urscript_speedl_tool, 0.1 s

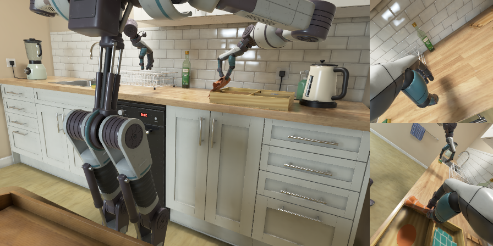R 222 80 1346, -5 100 2, -87 -6 48, 0, tips 21 45 154, 30 65 155, 6 62 155. L -248 45 1575, -1 100 0, -47 0 -88, 45, tips 21 -25 153, 30 -91 155, 6 -90 154. Base. Camera 1128, 1 25 97, 100 -3 0

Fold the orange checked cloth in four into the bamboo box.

speedl(in_tool([-0.012, -0.082, 0.042, -0.13, -0.02, -0.01]), a=5) # right
rq_move(255) # right
set_thumb([0.000, 0.000, 0.000]) # right
set_index([0.000, 0.000, 0.000]) # right
set_middle([0.000, 0.000, 0.000]) # right
speedl(in_tool([0.000, 0.000, 0.000, 0.00, 0.00, 0.00]), a=5) # left
rq_move(158) # left
set_thumb([0.000, 0.000, 0.000]) # left
set_index([0.000, 0.000, 0.000]) # left
set_middle([0.000, 0.000, 0.000]) # left
set_base([0.000, 0.000, 0.00])
